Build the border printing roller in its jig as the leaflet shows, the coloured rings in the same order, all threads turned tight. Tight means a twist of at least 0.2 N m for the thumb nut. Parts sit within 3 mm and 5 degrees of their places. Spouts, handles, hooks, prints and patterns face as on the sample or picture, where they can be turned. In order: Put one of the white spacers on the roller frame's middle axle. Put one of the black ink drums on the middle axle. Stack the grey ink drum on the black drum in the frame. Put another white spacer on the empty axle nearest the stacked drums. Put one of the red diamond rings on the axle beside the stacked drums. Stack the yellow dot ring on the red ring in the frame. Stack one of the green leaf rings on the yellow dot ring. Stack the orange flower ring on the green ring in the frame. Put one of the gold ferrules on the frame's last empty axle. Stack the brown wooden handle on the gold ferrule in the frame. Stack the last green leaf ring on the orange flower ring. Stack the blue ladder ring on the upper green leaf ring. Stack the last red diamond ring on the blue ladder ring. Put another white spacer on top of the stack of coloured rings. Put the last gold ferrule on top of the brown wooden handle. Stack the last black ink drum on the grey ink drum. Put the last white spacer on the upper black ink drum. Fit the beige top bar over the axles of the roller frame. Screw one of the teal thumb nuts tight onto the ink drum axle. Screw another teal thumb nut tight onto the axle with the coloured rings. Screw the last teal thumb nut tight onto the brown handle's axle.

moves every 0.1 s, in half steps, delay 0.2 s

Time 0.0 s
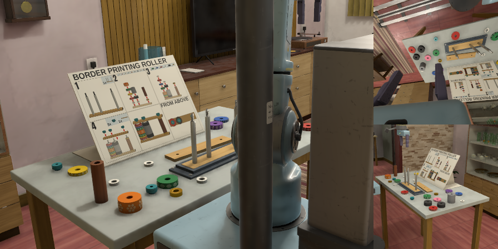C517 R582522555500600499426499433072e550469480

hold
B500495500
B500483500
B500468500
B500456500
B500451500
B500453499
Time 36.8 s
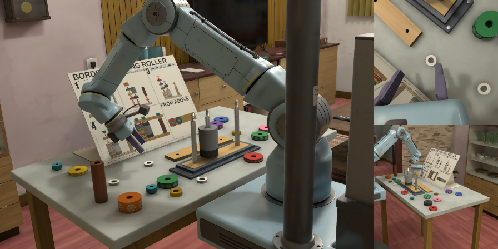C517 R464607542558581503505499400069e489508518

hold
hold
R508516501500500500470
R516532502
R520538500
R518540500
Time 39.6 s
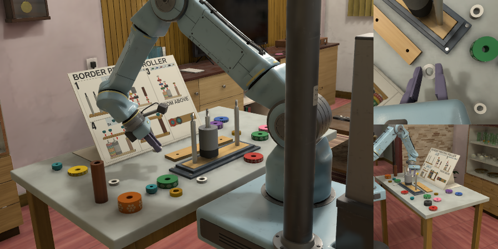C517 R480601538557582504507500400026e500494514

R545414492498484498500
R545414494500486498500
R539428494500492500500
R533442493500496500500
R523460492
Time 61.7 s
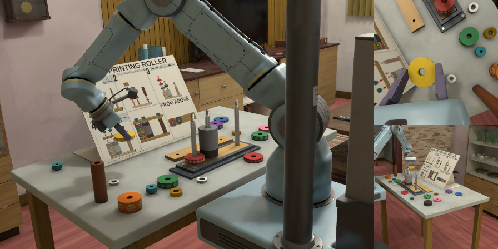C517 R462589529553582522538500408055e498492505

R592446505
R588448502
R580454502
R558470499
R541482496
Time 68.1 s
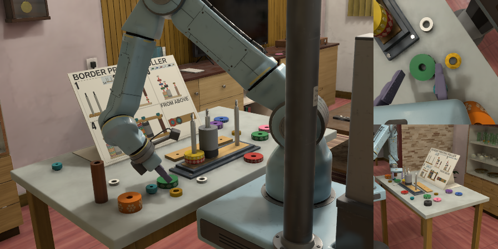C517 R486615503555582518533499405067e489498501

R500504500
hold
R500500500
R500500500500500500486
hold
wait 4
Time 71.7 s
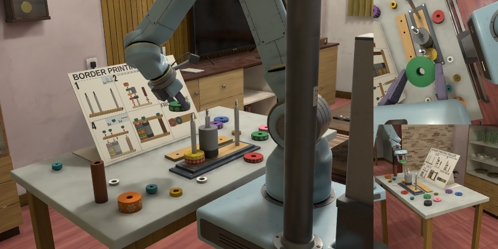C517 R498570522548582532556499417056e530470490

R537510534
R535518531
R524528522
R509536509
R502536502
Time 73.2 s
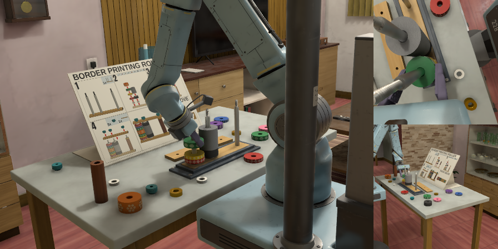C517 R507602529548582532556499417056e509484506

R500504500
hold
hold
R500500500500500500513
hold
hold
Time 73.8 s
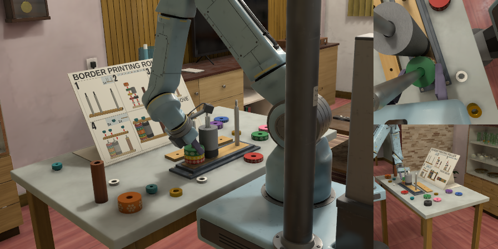C517 R507605529548582532556499417056e508485506

hold
hold
hold
R503498494
R501496488
R484496478
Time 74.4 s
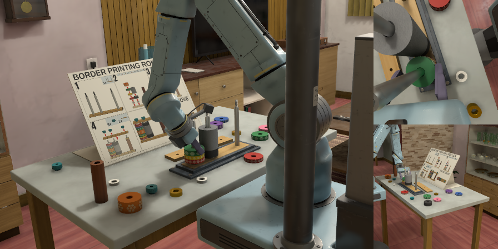C517 R507605529548582532556499417069e508485506

R463498468
R449500445
R443500422
R449500407500502500500
R459502402
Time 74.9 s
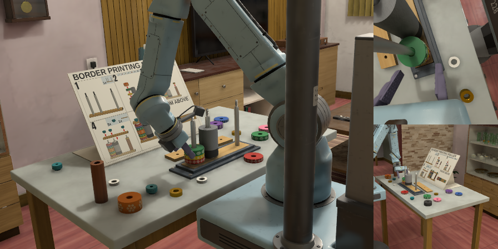C517 R497604516548582532556499417069e503486500

R467502398
R470502395e471512463
R461498398500502500500
R451496407
R433490423
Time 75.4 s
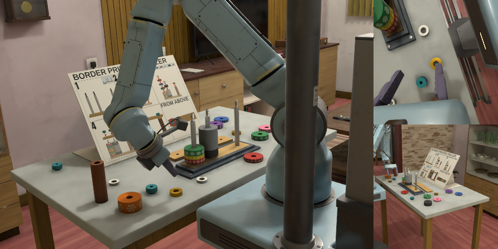C517 R486604488548582532555500417069e495489489

R417486440
R415488460498502500500
R426494475
R449502485
R471512489
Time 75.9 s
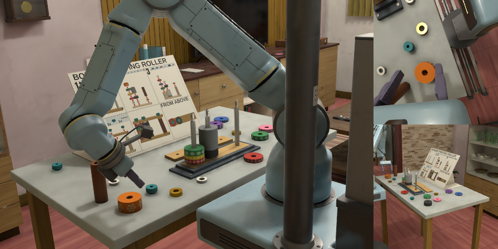C517 R466601473549582531554499416069e487496482

R488514495
R496512498
R500506498
hold
hold
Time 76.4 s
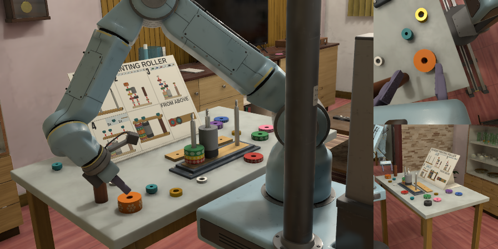C517 R462604472549582531554499416069e483499481

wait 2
R508516505500500500497
R515530509
R517540512
R515540509
R511534507
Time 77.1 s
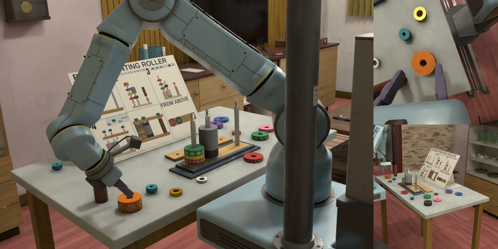C517 R464608473549582531554499416066e481502482

R508524505
R504512502
hold
hold
hold
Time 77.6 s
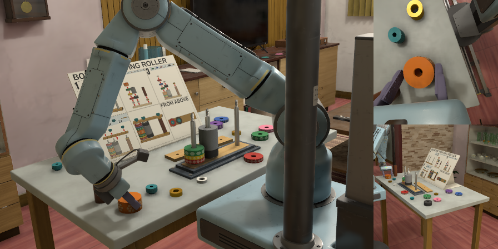C517 R467615474549582531554499416066e479504482

R500500500500500500486
hold
hold
hold
hold
R500500500500500500496
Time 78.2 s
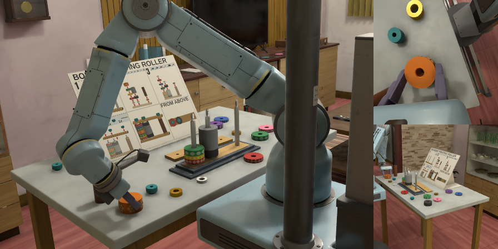C517 R467615474549582531554499416056e479504482

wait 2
R507484507
R517466516
R538450528
R553442539
R559436552
R559436560
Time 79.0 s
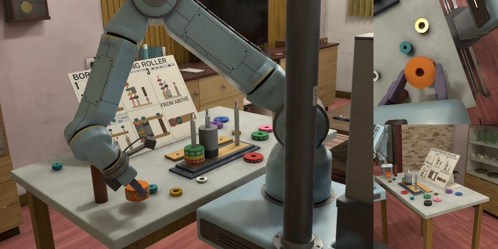C517 R474606480548582530554499416056e488495485

R550436563
R544432564
R540430566
R540428570
R537430572
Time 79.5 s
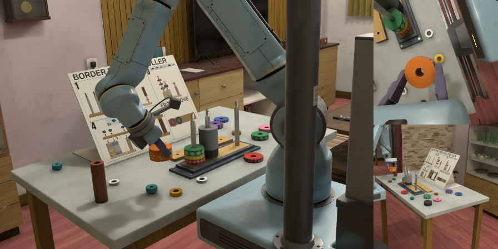C517 R488587498548582530554499416056e510479490

R534434569
R528442563
R523452554502498500500
R516468544
R509482531
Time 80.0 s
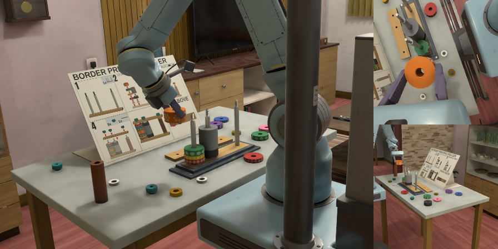C517 R496570516548582531555499416056e529471489

R502492520
R499498512
R499500506
hold
hold
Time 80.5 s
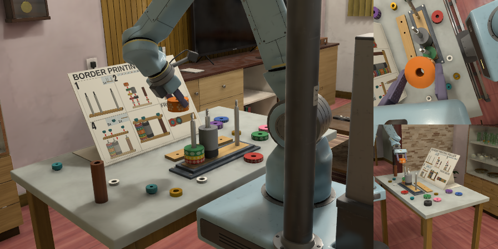C517 R497568521548582531555500416056e530470489

hold
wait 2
R511500511
R526502525
R537506534
R541512536
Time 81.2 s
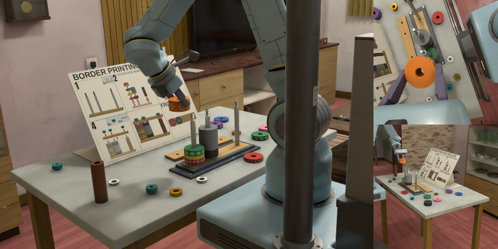C517 R500568524548582531555500416056e532470490

R530524527
R515532513
R505536507
R500534502
R500534500
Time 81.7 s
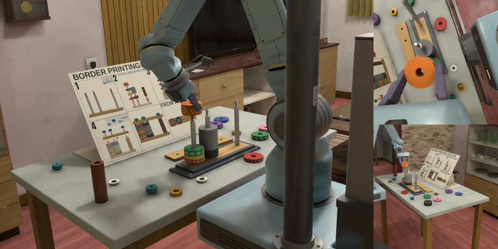C517 R506575530548582531555500416056e531471493

R500536500
R500548500
R498562500
R498568500
R500562500
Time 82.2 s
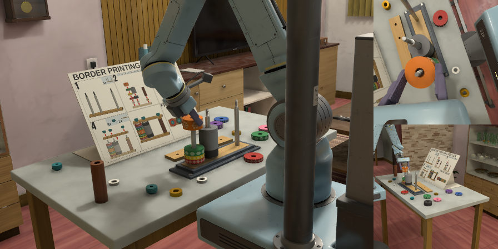C517 R506588529548582531555499416056e522476500

R500546500
R500528500
R500514500
hold
hold
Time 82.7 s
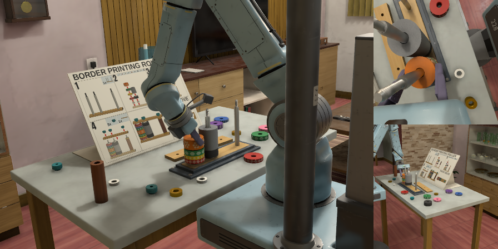C517 R506599529548582531555500416056e513481505

R500500500500500500514
hold
hold
hold
hold
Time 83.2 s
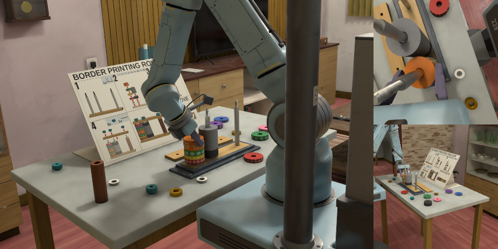C517 R506599529548582531555500416070e513481505

hold
R503498494
R503496488
R488496481
R468500475500502500500
R451506461498512500500
R445510449498522500500e464522503
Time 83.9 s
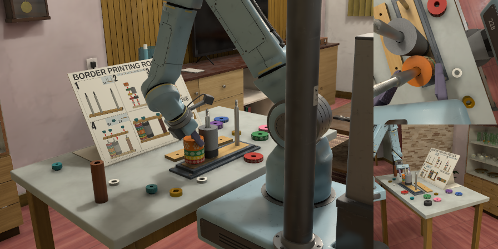C517 R505598526548582531555500416070e512481503

R448512439500532500500e462524502
R454510435500538500500e464524501
R462508436500540500500
R466506438500542500500
R466506438500542500500
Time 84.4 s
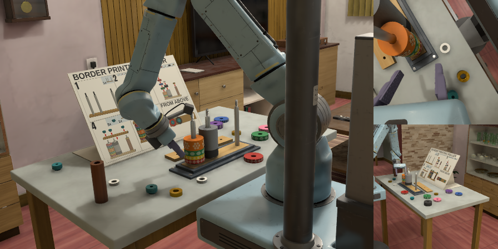C517 R491600511555582517531500405070e502487503

R469508441498538500500
R481514448498532500500
R490518457500526500500
R499518470500516500500
R502514482500510500500
